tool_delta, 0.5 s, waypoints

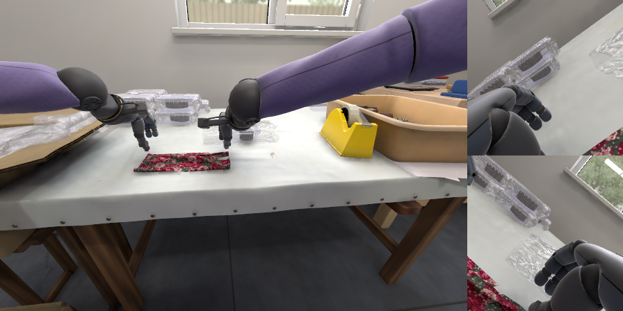R -22 187 450, -11 94 33, -14 -34 93, 19, tips 16 23 106, 26 57 106, 7 57 107. L -240 186 451, 10 97 23, 13 21 -97, 49, tips 16 -8 106, 26 -73 106, 7 -73 106. Head -6 27. Camera 989, 0 47 88, 100 0 0

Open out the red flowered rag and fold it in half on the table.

R476476457522514477499t500501500i500500500m500500500 L498541461481523495501t500500500i500500500m500500500
